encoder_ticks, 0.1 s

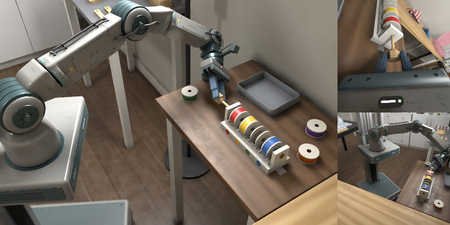R joints -39 71 -7 58 -47 99 -97, 609 180 837, 2 -94 -35, -59 -29 75, 30. Torso joints 460. Camera 438 -685 1591, 0 73 -68, 100 -5 -4
1608,2852,1971,2704,1513,3177,947,30,460

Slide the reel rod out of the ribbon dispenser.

1580,2777,1964,2819,1526,3052,1151,20,460
